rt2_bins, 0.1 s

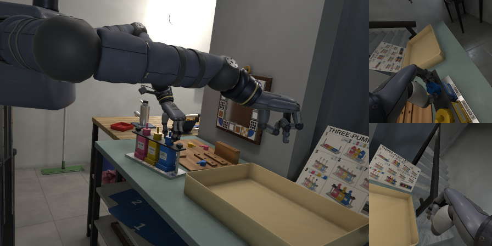R 688 -332 297, 43 1 -90, 90 -1 43, 0, tips 21 44 80, 18 47 124, 6 44 75, -10 40 66, -22 39 60. L 468 144 140, 0 0 -100, -64 77 0, 26, tips 15 -26 124, 23 -68 125, 6 -67 125, -10 -43 56, -22 -42 51. Base. Camera 357 -963 456, 14 97 -22, 99 -11 12

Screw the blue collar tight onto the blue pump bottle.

0 128 128 128 128 128 128 255 128 128 128 128 128 128 128 128 128 128 128 128 128 128 128 128 128 128 129 129 160 181 128 130 128 128 127 128 128 127 128 128 128 128 128 128 128 128 128 128
